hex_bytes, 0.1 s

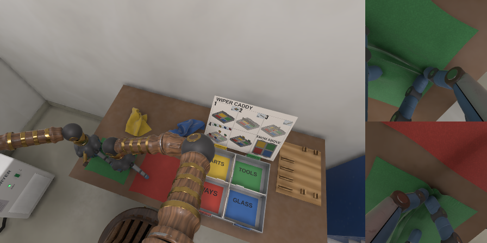R -302 1071 305, 0 100 0, -53 0 -85, 0, tips 0 -8 180, 131 0 169, 0 10 179, -130 0 170. L -494 1071 372, 0 100 0, -53 -1 -85, 0, tips 0 8 179, 125 0 174, 0 -9 179, -125 0 172. Base. Camera 1090, 0 88 48, 100 0 0

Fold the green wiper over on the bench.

7FC7FB7D8800800800FFF8008008007ED8008168008008008008008007FA7F97D8800800800FF980080080080080080080080080081E800812800800800
